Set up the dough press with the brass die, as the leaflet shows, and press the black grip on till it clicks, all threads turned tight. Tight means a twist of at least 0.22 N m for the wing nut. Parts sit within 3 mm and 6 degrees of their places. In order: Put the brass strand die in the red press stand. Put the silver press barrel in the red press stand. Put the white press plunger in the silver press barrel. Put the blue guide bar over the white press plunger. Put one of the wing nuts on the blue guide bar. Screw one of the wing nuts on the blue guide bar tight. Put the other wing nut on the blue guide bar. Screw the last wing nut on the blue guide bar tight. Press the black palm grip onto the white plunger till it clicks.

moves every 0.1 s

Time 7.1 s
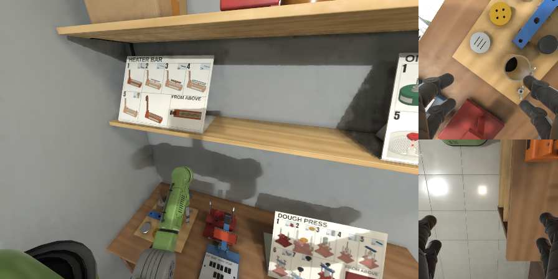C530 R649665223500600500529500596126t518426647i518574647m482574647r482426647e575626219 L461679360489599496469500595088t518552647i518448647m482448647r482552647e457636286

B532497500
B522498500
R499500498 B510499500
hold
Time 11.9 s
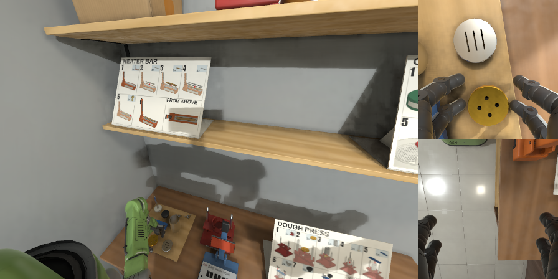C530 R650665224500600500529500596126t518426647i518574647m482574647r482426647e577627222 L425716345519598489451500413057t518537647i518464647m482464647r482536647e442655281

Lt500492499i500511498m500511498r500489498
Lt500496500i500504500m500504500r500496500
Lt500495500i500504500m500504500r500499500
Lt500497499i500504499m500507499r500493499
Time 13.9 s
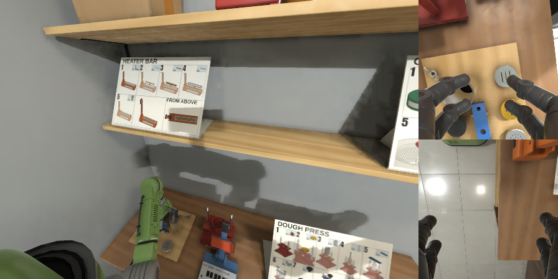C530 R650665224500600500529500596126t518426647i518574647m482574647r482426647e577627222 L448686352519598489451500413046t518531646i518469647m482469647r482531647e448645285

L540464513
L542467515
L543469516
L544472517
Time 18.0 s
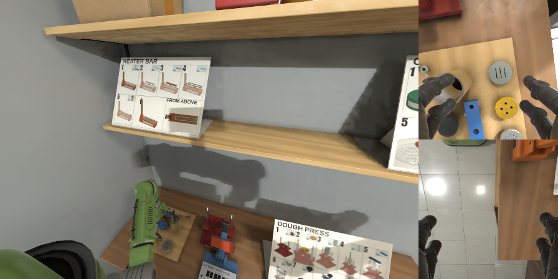C530 R650665224500600500529500596126t518426647i518574647m482574647r482426647e577627222 L438692349520597489452500412087t518552646i518449647m482448647r482552647e447644283

L456522489
L465523491
L477522493
L488519496
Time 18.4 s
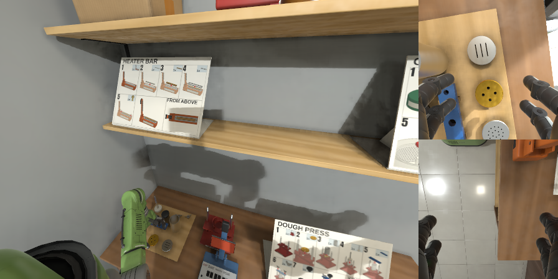C530 R650665224500600500529500596126t518426647i518574647m482574647r482426647e577627222 L425702345520597489452500413087t518552646i518449647m482448647r482552647e443647282

L495511498
hold
hold
hold
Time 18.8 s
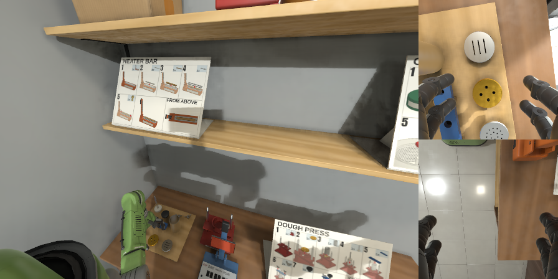C530 R650665224500600500529500596126t518426647i518574647m482574647r482426647e577627222 L425704345520597489452500413087t518552646i518449647m482448647r482552647e442648282

hold
L500510500500501500500t500495500i500502500m500502500r500498500
L500520499500502500500t500492500i500508500m500508500r500492500
L500523499i500511500m500511500r500489500
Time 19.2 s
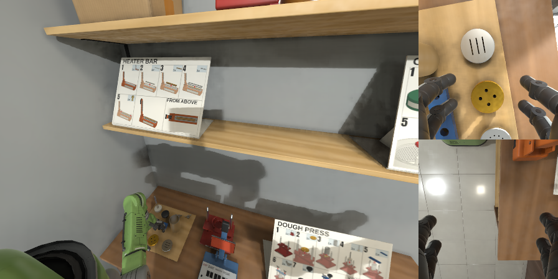C530 R650665224500600500529500596126t518426647i518574647m482574647r482426647e577627222 L425709345519597488450500413077t518546647i518453647m482452647r482548647e442649282

L500521499501501500500t500501500i500500499m500500499r500500499
L500517499t500495500i500509500m500509500r500491500
L499512499t500503500i500502500m500502500r500498500
L500506499t500498500i500505500m500505500r500495500
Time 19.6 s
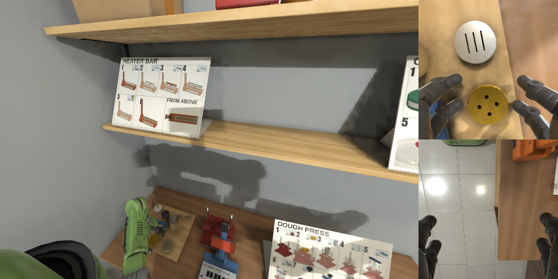C530 R650665224500600500529500596126t518426647i518574647m482574647r482426647e577627222 L425716345520597489449500414069t518544647i518459647m482459647r482541647e442651282

Lt500496500m500502500r500498500
Lt500488499i500516498m500516498r500484498
Lt500499500i500501500m500501500r500499500
L499500499t500500501m500506500r500494500
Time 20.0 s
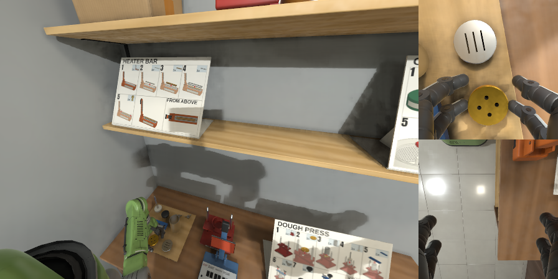C530 R650665224500600500529500596126t518426647i518574647m482574647r482426647e577627222 L425716345519597489449500414057t518539646i518466646m482465646r482536646e442651281

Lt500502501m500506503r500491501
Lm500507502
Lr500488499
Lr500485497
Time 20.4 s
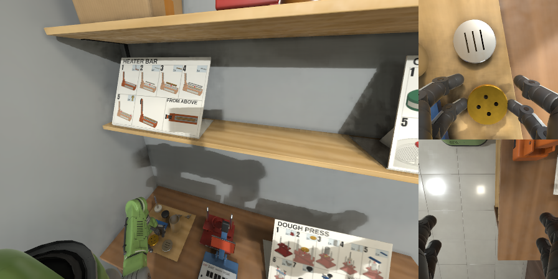C530 R650665224500600500529500596126t518426647i518574647m482574647r482426647e577627222 L425716345519598489449500414062t518540647i518461647m482465649r482533648e442651282

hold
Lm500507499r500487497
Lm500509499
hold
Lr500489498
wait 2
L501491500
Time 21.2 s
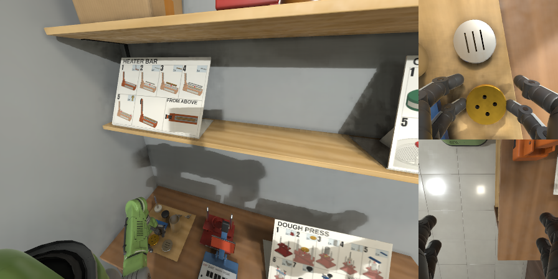C530 R650665224500600500529500596126t518426647i518574647m482574647r482426647e577627222 L425716345519598489449500414062t518540647i518461647m482464649r482531647e442651281

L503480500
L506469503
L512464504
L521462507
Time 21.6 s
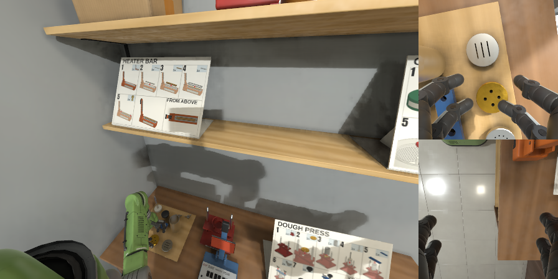C530 R650665224500600500529500596126t518426647i518574647m482574647r482426647e577627222 L428705346519598489449500414062t518539647i518461647m482473648r482521645e443649281

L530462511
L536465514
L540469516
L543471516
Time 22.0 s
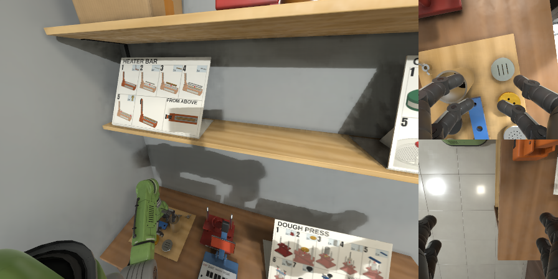C530 R650665224500600500529500596126t518426647i518574647m482574647r482426647e577627222 L443690352519598489449500414062t518539647i518461647m482473648r482520645e447644285

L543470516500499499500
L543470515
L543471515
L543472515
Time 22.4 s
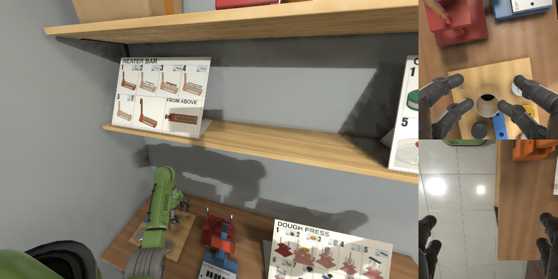C530 R650665224500600500529500596126t518426647i518574647m482574647r482426647e577627222 L462677359519598489450500413062t518539647i518461647m482473648r482520645e453636292

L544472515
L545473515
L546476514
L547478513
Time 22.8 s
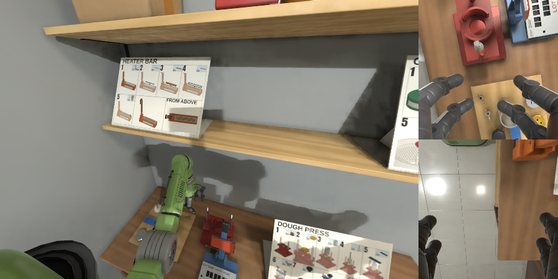C530 R650665224500600500529500596126t518426647i518574647m482574647r482426647e577627222 L482666366519598489450500413062t518539647i518461647m482473648r482520645e460628300

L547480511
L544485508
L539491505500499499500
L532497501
